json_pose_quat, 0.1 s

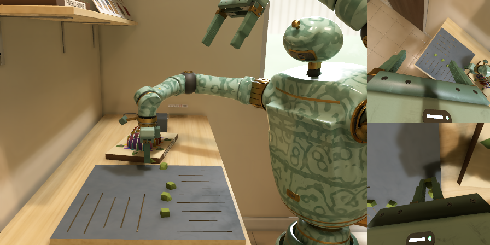R 546 -317 58, 2 0 -100, -33 -94 -1, 17. L 522 107 473, 53 0 -85, 0 -100 0, 110. Base. Camera 916 751 490, -42 -87 -26, -90 43 2
{"right": {"position": [0.546, -0.317, 0.058], "rotation": [0.003, -0.986, 0.167, -0.007], "gripper": 0.017}, "left": {"position": [0.522, 0.107, 0.473], "rotation": [0.002, -0.961, -0.001, -0.275], "gripper": 0.110}, "base": [0.000, 0.000, 0.000]}

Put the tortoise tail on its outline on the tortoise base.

{"right": {"position": [0.545, -0.331, 0.059], "rotation": [0.002, -0.970, 0.244, -0.007], "gripper": 0.000}}
